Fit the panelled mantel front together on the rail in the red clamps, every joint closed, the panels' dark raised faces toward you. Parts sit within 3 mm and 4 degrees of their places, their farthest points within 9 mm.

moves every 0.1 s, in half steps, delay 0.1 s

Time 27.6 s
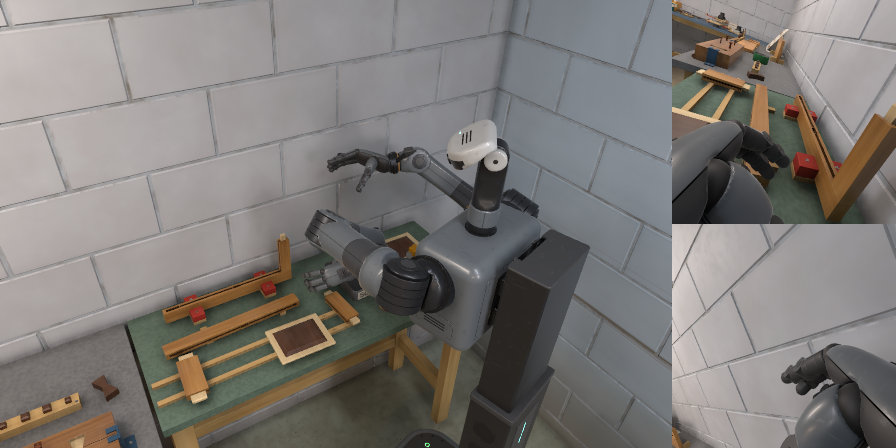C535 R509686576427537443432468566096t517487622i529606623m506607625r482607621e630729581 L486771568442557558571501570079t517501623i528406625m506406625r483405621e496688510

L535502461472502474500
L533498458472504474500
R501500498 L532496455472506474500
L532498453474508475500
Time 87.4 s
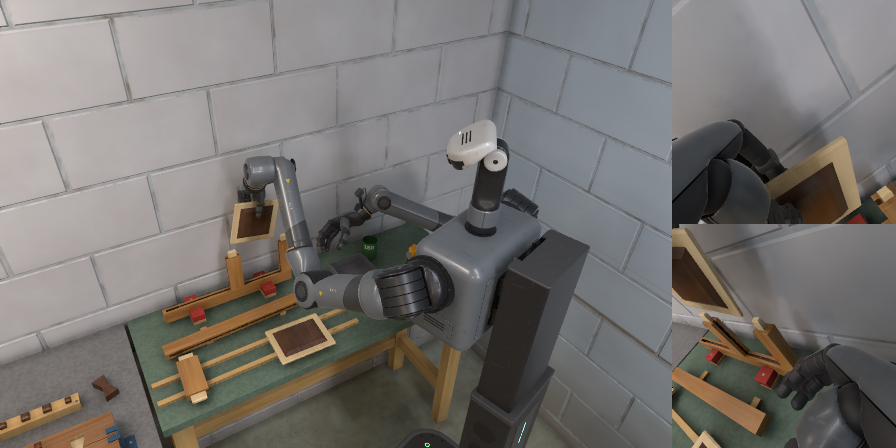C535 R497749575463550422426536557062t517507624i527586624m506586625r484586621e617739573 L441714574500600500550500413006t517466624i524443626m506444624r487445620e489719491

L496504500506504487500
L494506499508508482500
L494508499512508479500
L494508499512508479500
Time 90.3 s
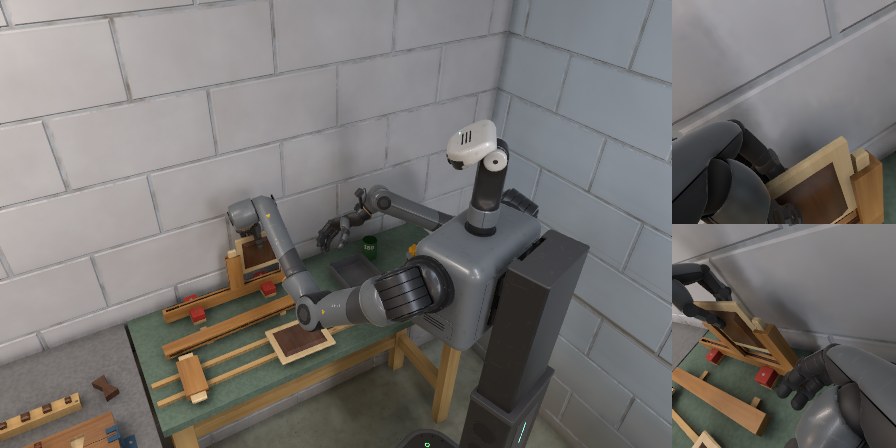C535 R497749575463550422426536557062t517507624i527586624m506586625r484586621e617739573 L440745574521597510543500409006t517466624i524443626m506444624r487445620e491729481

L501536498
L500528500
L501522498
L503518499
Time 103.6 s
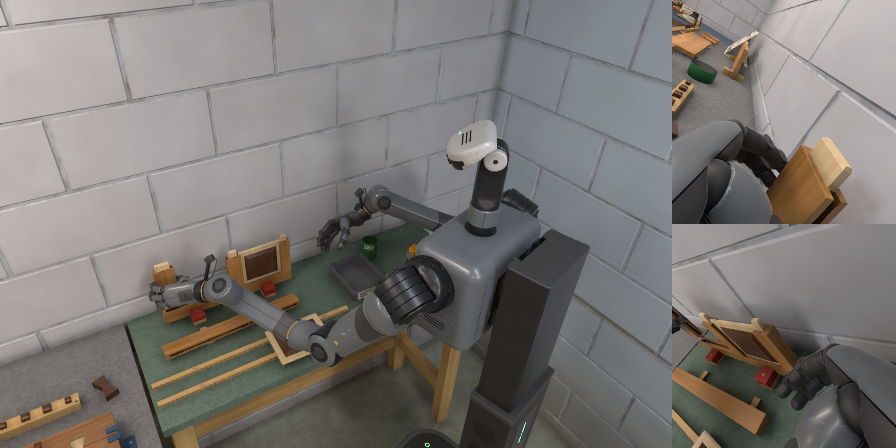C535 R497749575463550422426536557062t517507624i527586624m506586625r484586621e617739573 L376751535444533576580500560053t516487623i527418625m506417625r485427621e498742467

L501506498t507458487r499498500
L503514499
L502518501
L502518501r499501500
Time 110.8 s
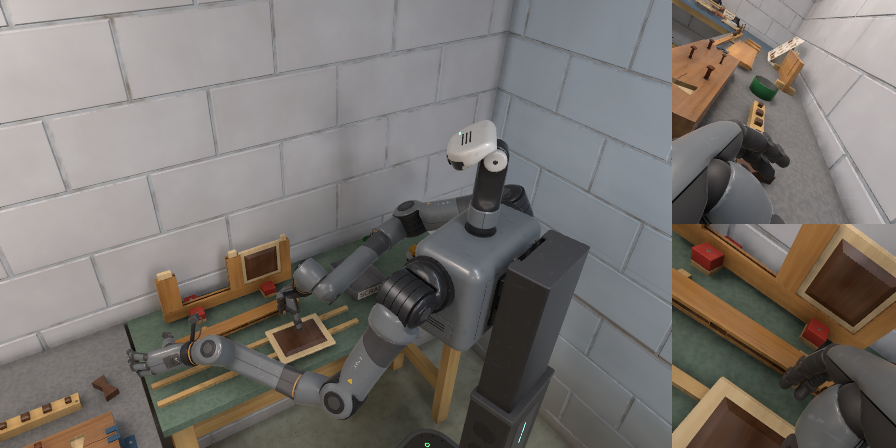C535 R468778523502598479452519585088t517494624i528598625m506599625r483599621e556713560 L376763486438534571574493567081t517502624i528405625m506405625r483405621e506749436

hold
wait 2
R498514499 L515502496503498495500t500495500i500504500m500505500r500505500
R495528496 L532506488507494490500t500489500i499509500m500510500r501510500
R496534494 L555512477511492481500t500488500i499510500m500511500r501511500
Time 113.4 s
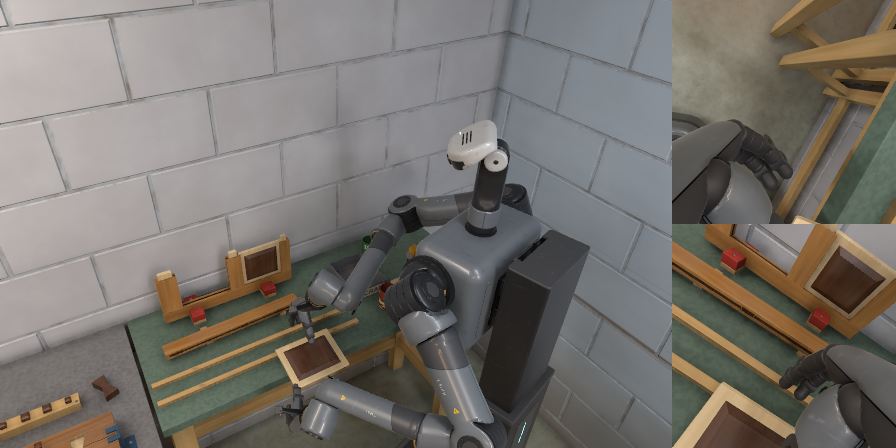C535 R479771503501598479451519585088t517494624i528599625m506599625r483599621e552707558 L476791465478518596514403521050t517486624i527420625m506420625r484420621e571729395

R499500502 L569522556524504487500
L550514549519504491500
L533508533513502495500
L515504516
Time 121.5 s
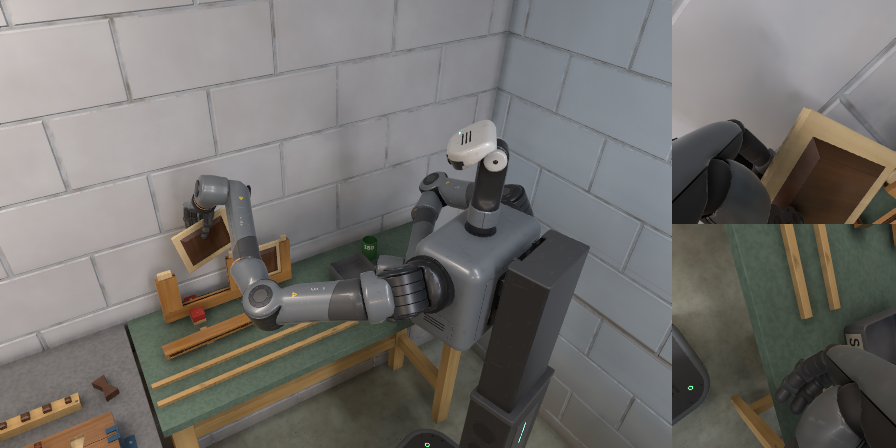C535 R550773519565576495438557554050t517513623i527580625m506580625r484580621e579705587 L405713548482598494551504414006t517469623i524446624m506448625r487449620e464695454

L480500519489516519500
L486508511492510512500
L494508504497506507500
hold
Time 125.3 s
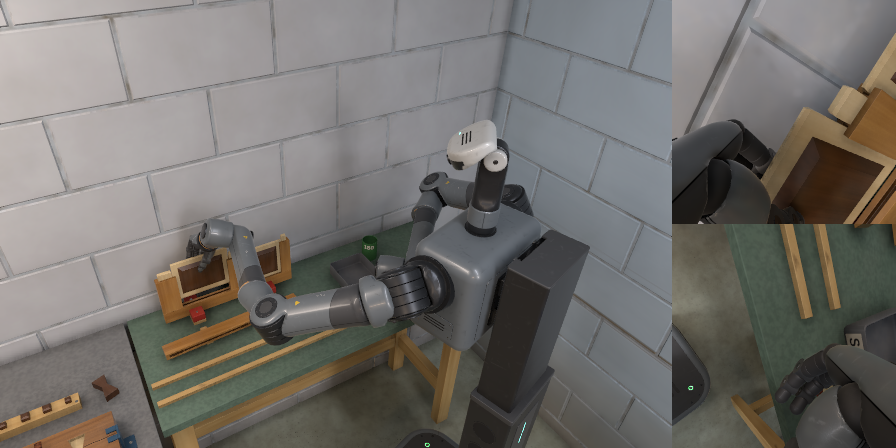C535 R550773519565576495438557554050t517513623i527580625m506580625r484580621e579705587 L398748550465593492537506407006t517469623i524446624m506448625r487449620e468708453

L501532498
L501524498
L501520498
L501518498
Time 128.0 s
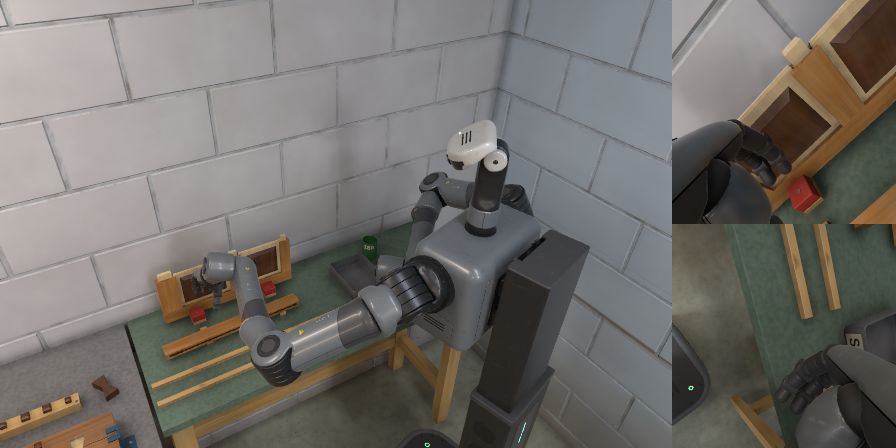C535 R550773519565576495438557554050t517513623i527580625m506580625r484580621e579705587 L411761527488599496549502413062t517493623i527414625m506414624r484414621e472711429

L515576481502494492500
L510550487501498494500
L505524494
L502508496500498500500
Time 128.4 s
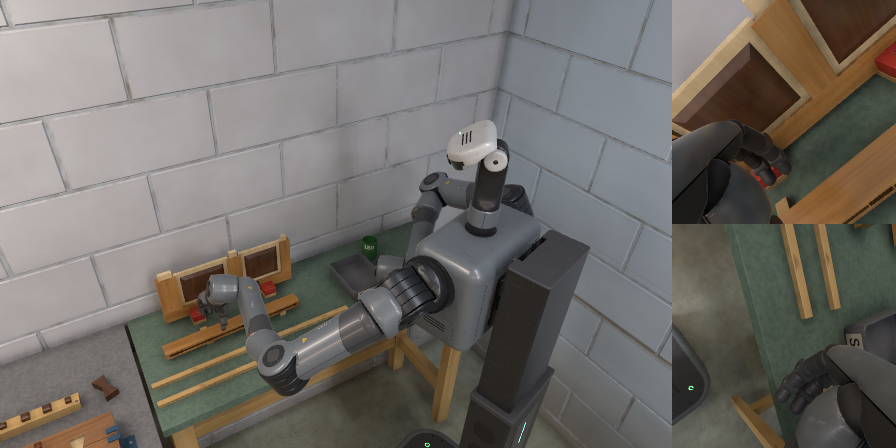C535 R550773519565576495438557554050t517513623i527580625m506580625r484580621e579705587 L414776523494600496552500415062t517493623i527414625m506414624r484414621e475717428

hold
L500498500500500500500
hold
hold
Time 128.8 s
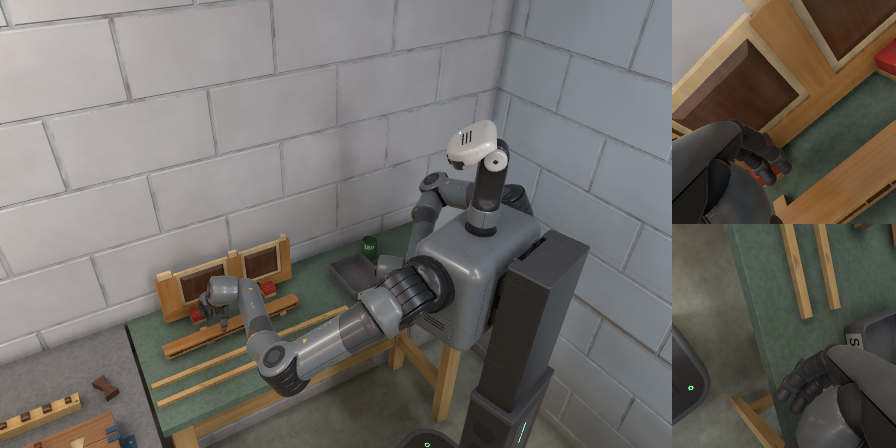C535 R550773519565576495438557554050t517513623i527580625m506580625r484580621e579705587 L414776523494600496553500415062t517493623i527414625m506414624r484414621e475717427

L502516501
L502530501
L502538501
L499536502
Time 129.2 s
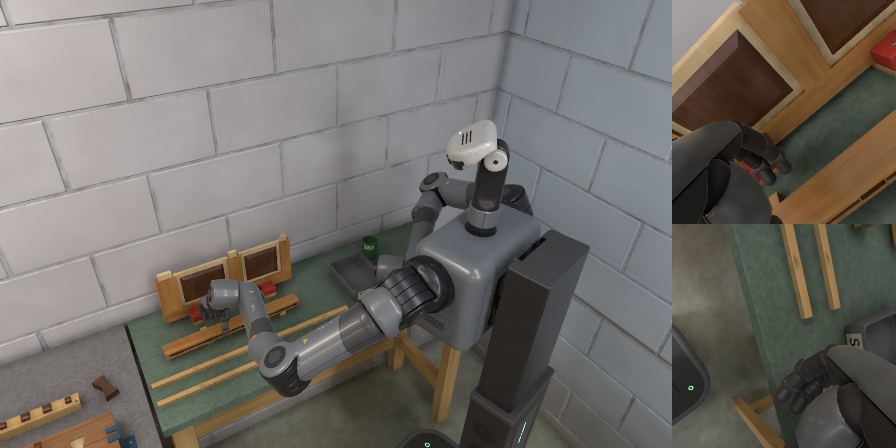C535 R550773519565576495438557554050t517513623i527580625m506580625r484580621e579705587 L414780523494600496553500415062t517493623i527414625m506414624r484414621e476718428

L502534501
L502528501
L502516501
hold
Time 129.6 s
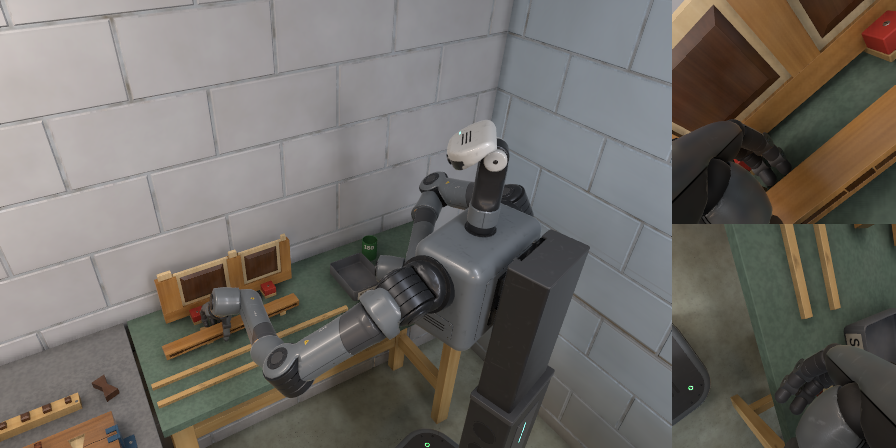C535 R550773519565576495438557554050t517513623i527580625m506580625r484580621e579705587 L414787523494600496553500415062t517493623i527414625m506414624r484414621e477722430

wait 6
Lt500494500i499505500m500505500r500505500
hold
Lt500494500i500505500m500505500r500505500
Lt500496500i500505500m500505500r500505500
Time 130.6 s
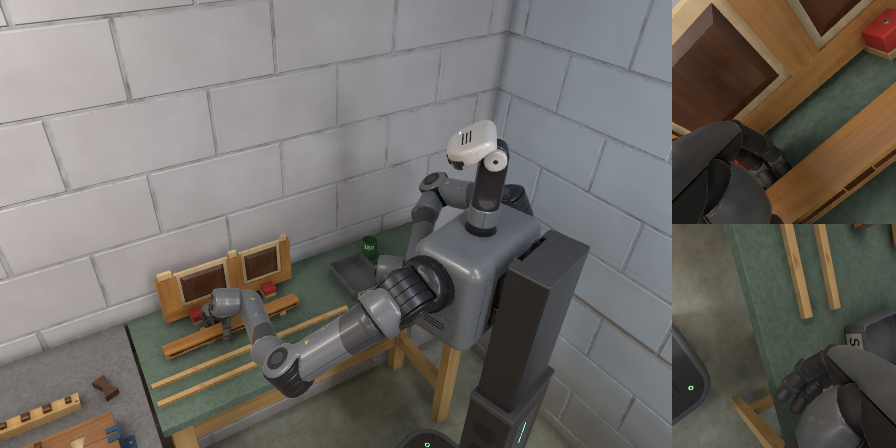C535 R550773519565576495438557554050t517513623i527580625m506580625r484580621e579705587 L414787523494600496553500415054t517489624i527418625m506418624r484418621e477722430

Lt500496500i500505500m500505500r500505500
Lt500496500i500505500m500504500r500505500
Lt500496500i500505500m500504500r500506500
Lt500496500i500505500m500504500r500506500
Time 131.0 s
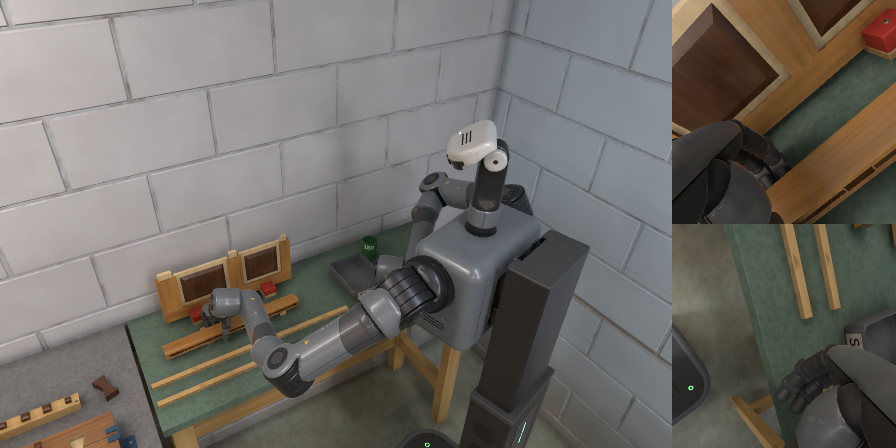C535 R550773519565576495438557554050t517513623i527580625m506580625r484580621e579705587 L414787523494600496553500415044t517484624i526424625m506423624r485424621e477722430

Lt500501500i500505500m500504500r501506500
Li500505500m500504500r500501500
Li500499500m500504500
Li500498500m500504500
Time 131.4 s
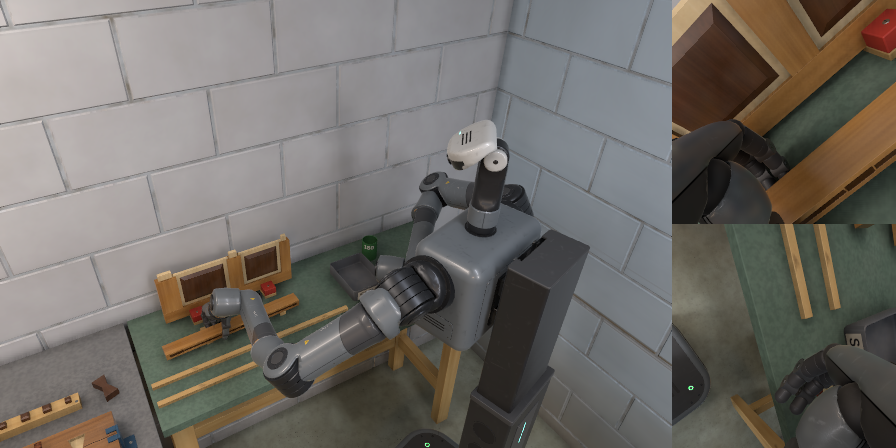C535 R550773519565576495438557554050t517513623i527580625m506580625r484580621e579705587 L414787523494600496553500415039t517484624i526429625m506428624r485429622e477722430

Lm500504500
Lt501483497i499510498m500503499r500503499
L499500497t503467491i498519495m500507497r500505499
Lt504457485i498523493m500511496r500506498
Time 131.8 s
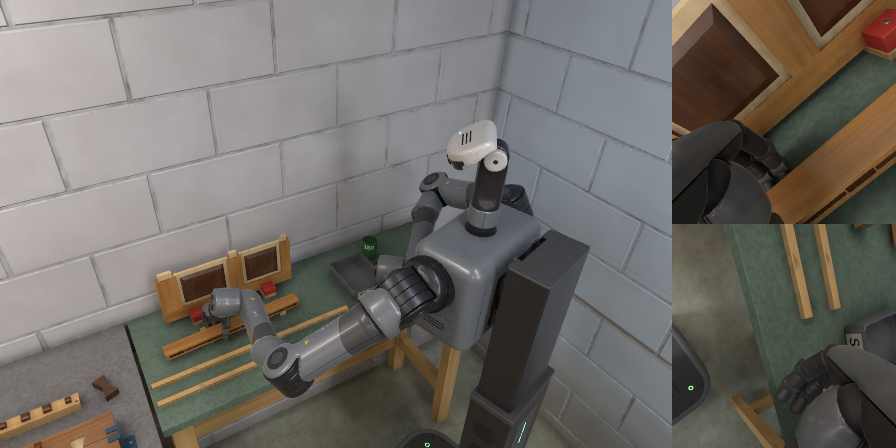C535 R550773519565576495438557554050t517513623i527580625m506580625r484580621e579705587 L414787523494600496553500415037t517483623i526430624m506431625r485429621e477722430

Lm500512496r500506498
Lt505458485i498524492m500514495
L499500502t505459485
hold
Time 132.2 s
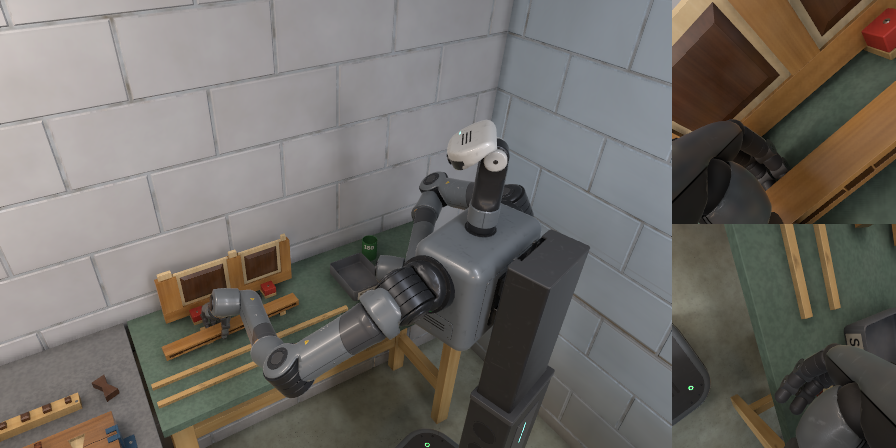C535 R550773519565576495438557554050t517513623i527580625m506580625r484580621e579705587 L414787523494600496553500415033t516481623i526431624m506431624r485430621e477722430

L501500498
hold
hold
hold
hold
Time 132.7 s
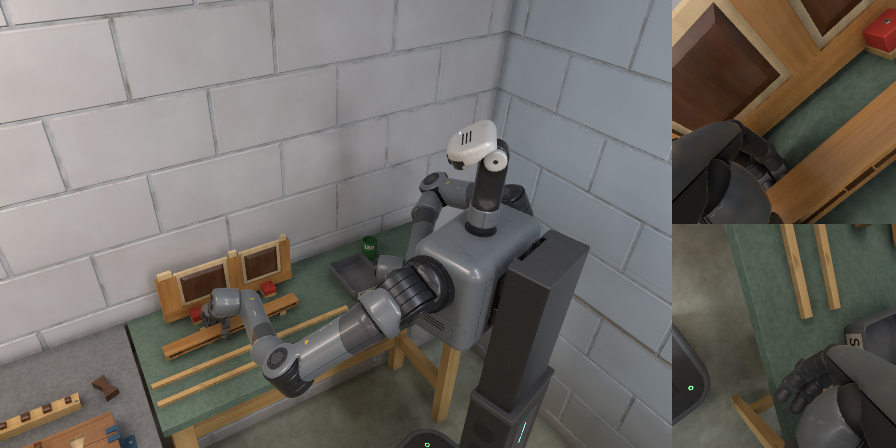C535 R550773519565576495438557554050t517513623i527580625m506580625r484580621e579705587 L414787523494600496553500415033t516481623i526431624m506431624r485431620e477722430

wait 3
L501494498
L503482495
L505468494
L506456492
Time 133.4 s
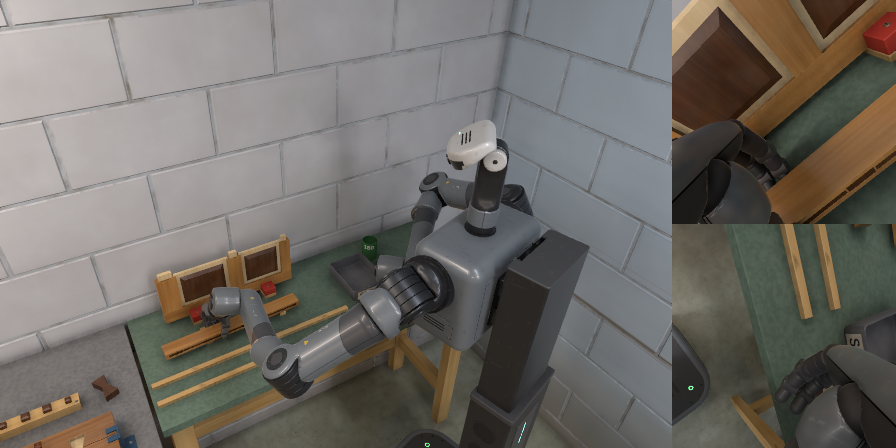C535 R550773519565576495438557554050t517513623i527580625m506580625r484580621e579705587 L414785522494600496553500415033t516481623i526431624m506431624r485431620e477721429

L506454492
L505460494r500504500
L503474497
L503488499
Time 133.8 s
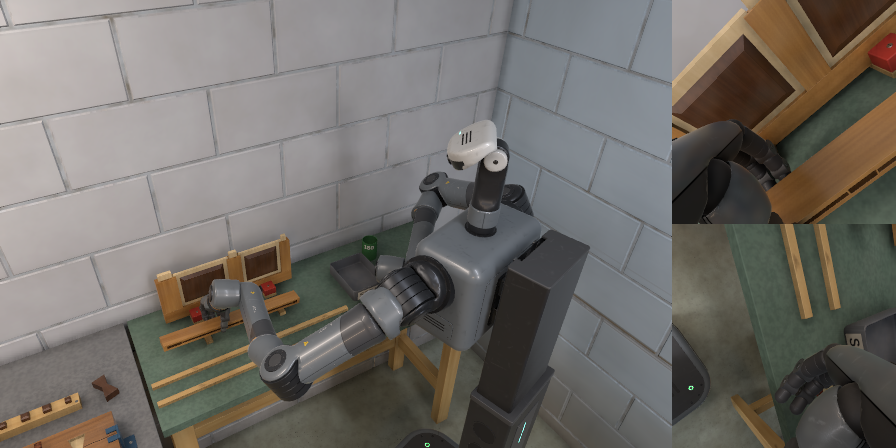C535 R550773519565576495438557554050t517513623i527580625m506580625r484580621e579705587 L415777521494600496553500415033t516481623i525431625m506431624r485431621e476717425

hold
hold
hold
L503480508499502502500
L505460513500504504500
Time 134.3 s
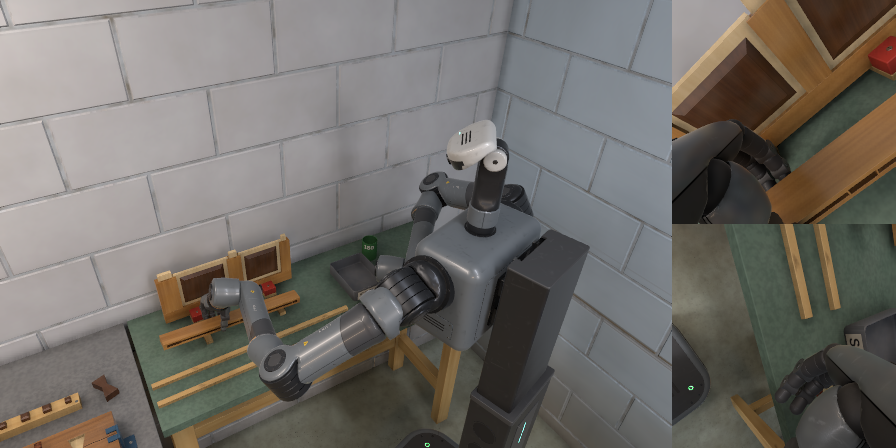C535 R550773519565576495438557554050t517513623i527580625m506580625r484580621e579705587 L415776521494600496553500415033t516481623i525431625m506431624r485431621e476717424

L508434521498508510500
L512424521494510513500e485468500
L511430518495510511500
L510452511496508509500
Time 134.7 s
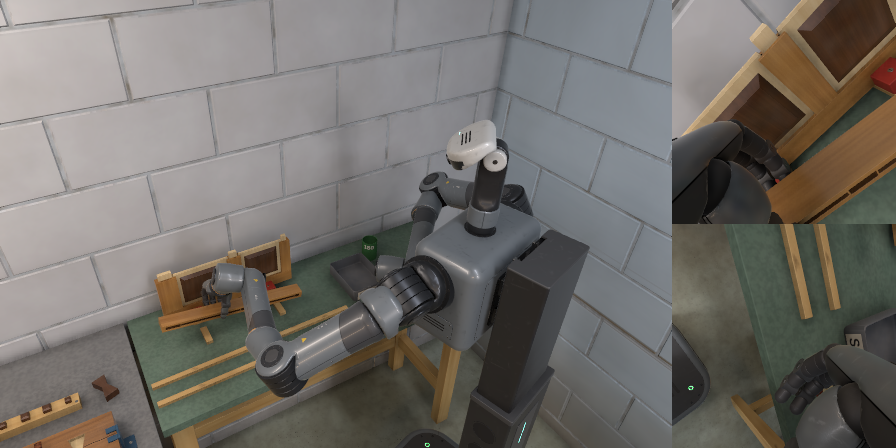C535 R550773519565576495438557554050t517513623i527580625m506580625r484580621e579705587 L417764524487599494548501412033t516481623i525431625m506431624r485431621e474713425

L505474504
hold
hold
hold
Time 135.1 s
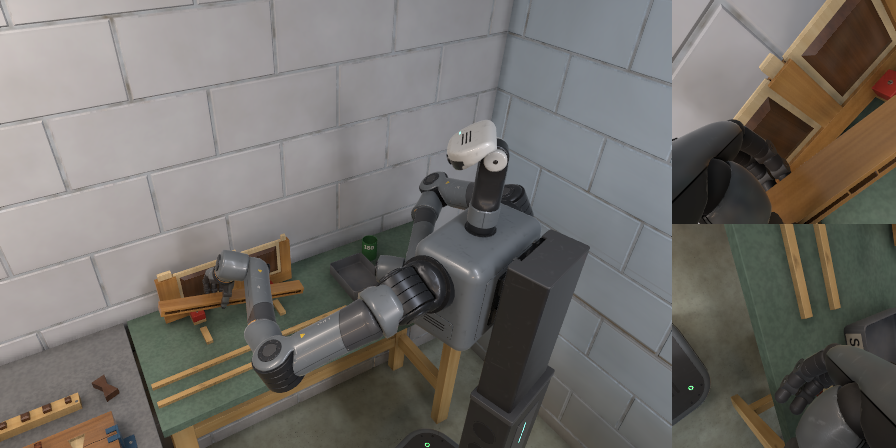C535 R550773519565576495438557554050t517513623i527580625m506580625r484580621e579705587 L418758526482598493545501411033t516481623i525431625m506431624r485431621e473710425

Lt506458484r500506499
hold
hold
L504500502
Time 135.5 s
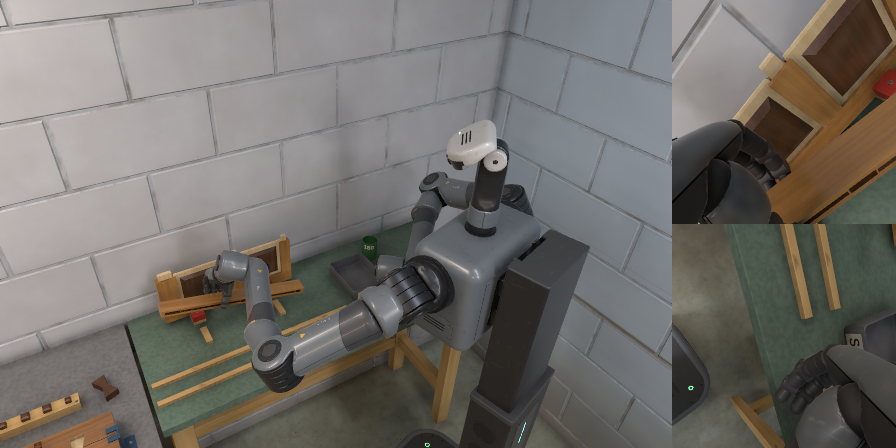C535 R550773519565576495438557554050t517513623i527580625m506580625r484580621e579705587 L418758526482598493545501411033t517481623i526431625m506431624r485431621e473710425

hold
hold
hold
L501498498 B500500503
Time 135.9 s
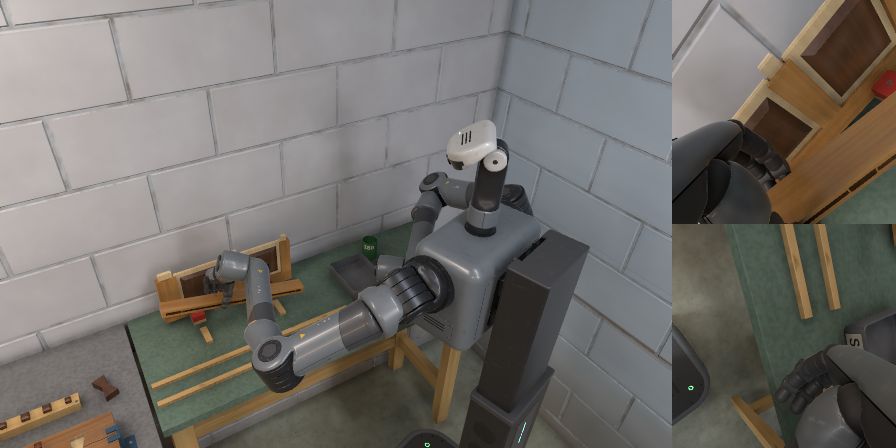C535 R550773519565576495438557554050t517513623i527580625m506580625r484580621e579705587 L418758526482598493545501411033t517481623i526431625m506431624r486432621e473710425

B500500513
B500500528
L500498496 B500500544
L498498495 B500500557
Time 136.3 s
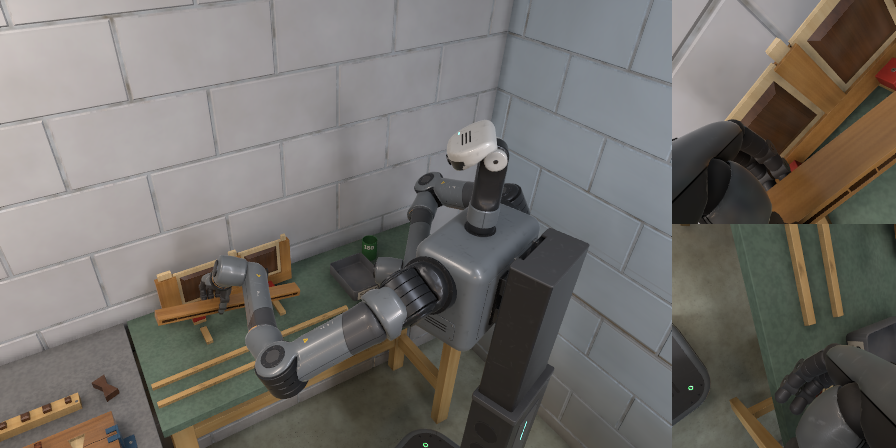C535 R548773517565576498435557550050t517513623i527580625m506580625r484580621e575705586 L416758517483598491550501413033t517481623i526431625m506431624r486432621e474710421

L498498495 B500500565
R499500497 B500500571
L501496498 B500500574
L503496499 B500500574
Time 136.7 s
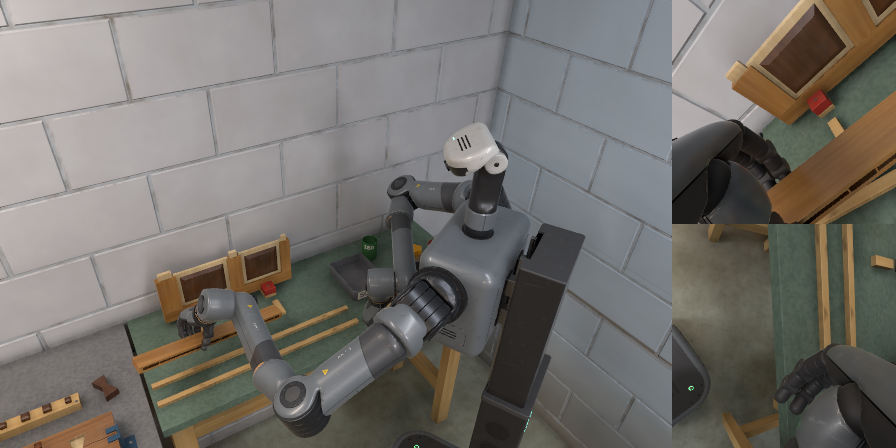C535 R540773508564576511427557537050t517513623i527580625m506580625r484580621e554705582 L410758481485598488566501425033t517481623i526431625m506431624r486432621e486710400

B500500571
B500500563
B500500554
L501498503 B500500542
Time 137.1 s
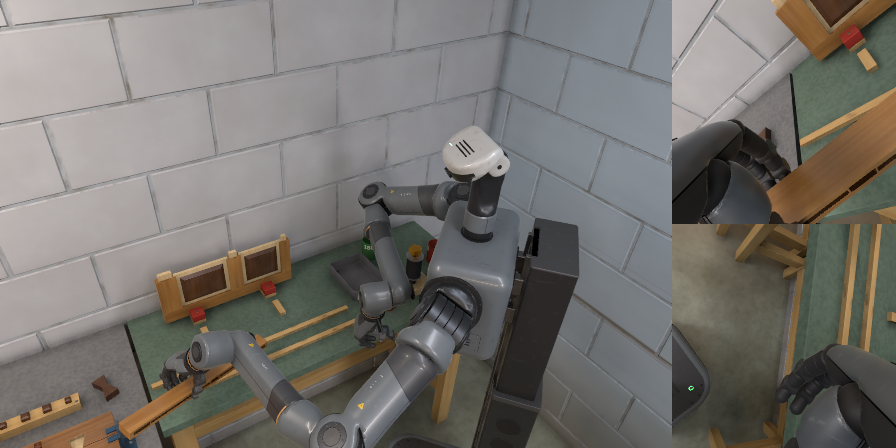C535 R534773497561576524421557521050t517513623i527580625m506580625r484580621e532705572 L412758444487598486580501439033t517481623i526431625m506431624r486432621e504710379

L500498504 B500500528
B500500514
R503500503 L499496506
Lt504459484
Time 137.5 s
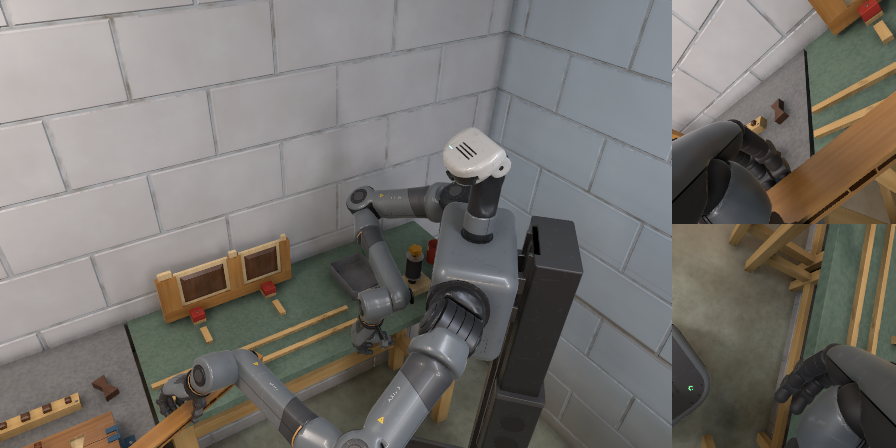C535 R532773492559576528419557515050t517513623i527580625m506580625r484580621e523705566 L415758431488598485584502445033t517481623i526431625m506431624r486432621e513710372

R501500503 L501498503
hold
hold
R484490506499506502500t500499500i500501500m500501500r500501500e496476509 L501496516505504503500
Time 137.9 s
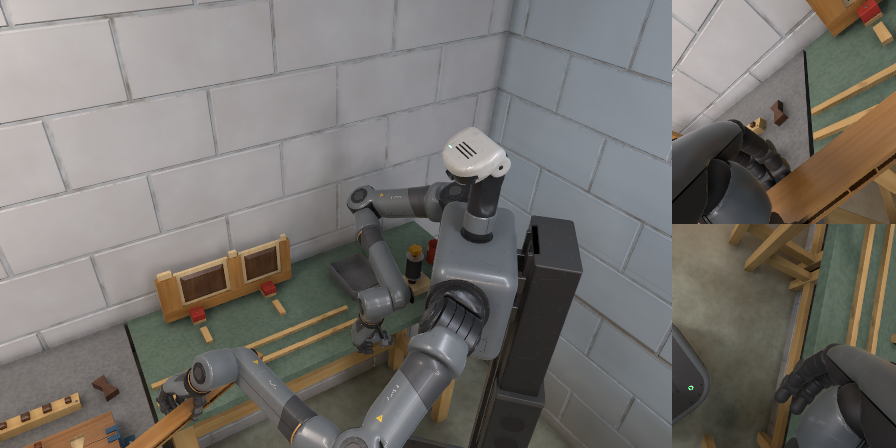C535 R532773493559576528419557515050t517513623i527580625m506580625r484580621e523705566 L414758433488598485584501445033t517481623i526431625m506431624r486432621e512710372

R466478515496512505500t500495500i500505500m500505500r500505500e495452520 L502494538510508507500
R444462525492520507500m500505500e507450536 L504490563518512513500
R428450533490528508500e521456549 L504488581524514515500
R420440540489532510500 L508486594527518517500
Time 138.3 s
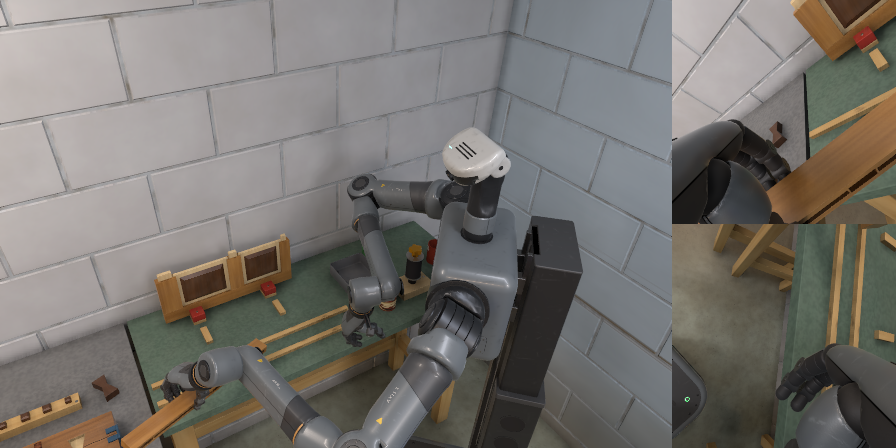C535 R523767496559579519419555523058t517509623i527584625m506584625r484585621e523697570 L415757442481598495579512440033t517481623i526431625m506431624r486432621e513712373

R418436544490532513500 L509486595528518520500
R421434543492530514500 L512486594528518520500
R422432541492528514500 L516484595530518520500
R422432541491528516500 L518482594530518520500
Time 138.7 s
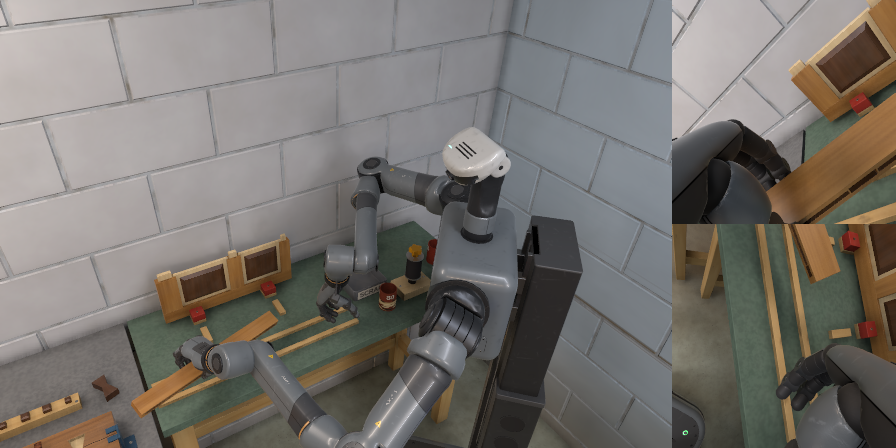C535 R505754505553585499422549537059t517509623i527585625m506585624r484585621e530689581 L416754464468593518567536435033t517481623i526431625m506431624r486432621e514721378

R423432544491528516500 L521484593528516520500
R424432542492528516500 L525482595528516520500
R423432544492528516500e515466511 L527480598530516520500
R423434544492526516500 L528478597530514520500
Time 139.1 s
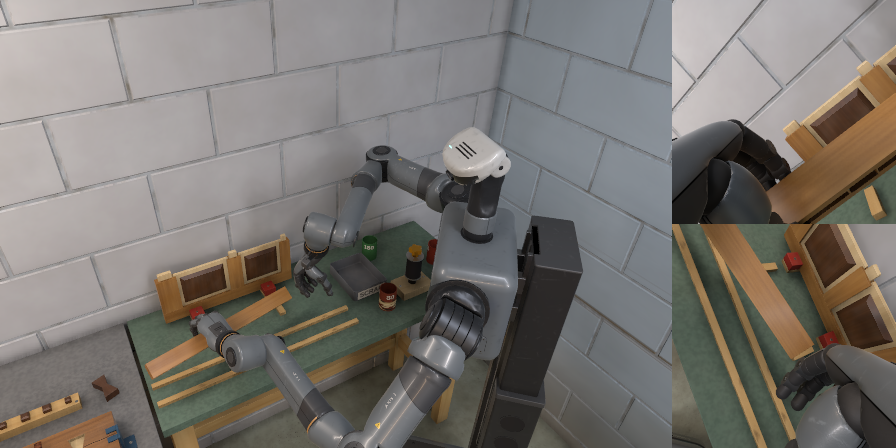C535 R487740514541590483426543551060t517509623i527585625m506585624r484585621e535682586 L421749485459581542552559438033t517481623i526431625m506431624r485431621e516731386

R424436545490526517500 L533478596530514520500
R423440548490528517500 L536476598530514520500
R421448552490528517500 L541474598528512520500
R419460553487530518500 L541474594528510520500
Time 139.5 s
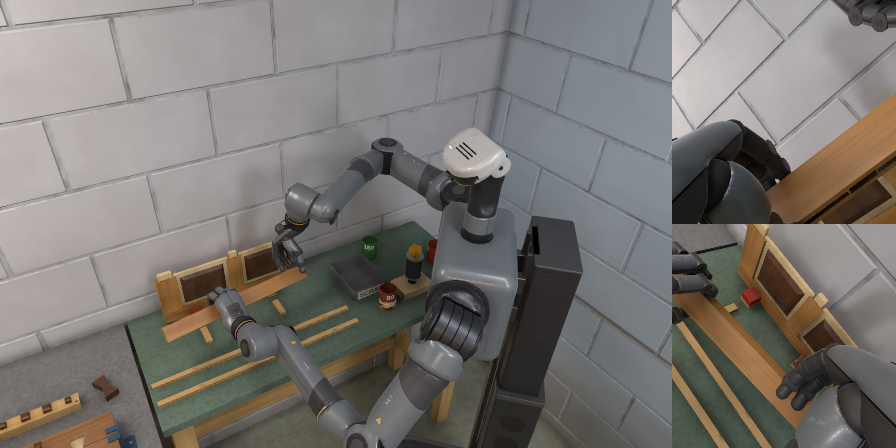C535 R470726523525592470432539563060t517509623i527585625m506585624r484585621e538677589 L427744507453562562535578448033t517481623i525431625m506431624r485431621e519741399

R419476553487532518500 L538476586525508518500
R422500550486530516500 L529482566520506514500
R429518544487528514500 L522486543514504508500
R446524532488522512500 L511494520
